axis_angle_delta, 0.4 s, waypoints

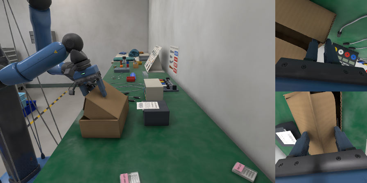R 530 18 144, 28 10 -95, -92 -26 -30, 63. L 464 154 83, 78 8 -62, -29 92 -25, 20. Base. Camera 912 -491 381, -34 88 -34, 94 35 -1

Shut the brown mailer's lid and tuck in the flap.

right position: 0.3 0.1 -0.9; rotation: -0.11 -0.97 0.21 2.6; gripper: 6.0
left position: -2.6 -0.2 2.3; rotation: -0.50 0.84 -0.22 0.4; gripper: 2.0
base: 0.0 0.0 0.0
